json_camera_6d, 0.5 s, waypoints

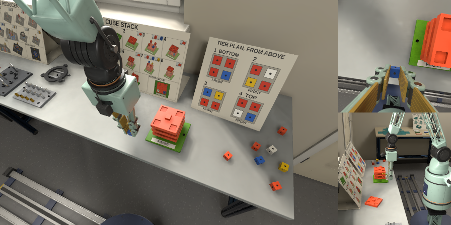R -143 61 620, 4 58 81, 93 27 -24, 21. Camera 619, -4 -59 -81
{"arm": {"position": [-0.143, 0.061, 0.620], "rotation": [0.358, -0.767, 0.533, 0.933, 0.268, -0.241], "gripper": 0.021}}

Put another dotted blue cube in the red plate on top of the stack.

{"arm": {"position": [-0.070, -0.015, 0.597], "rotation": [0.371, -0.763, 0.530, 0.928, 0.278, -0.249], "gripper": 0.013}}
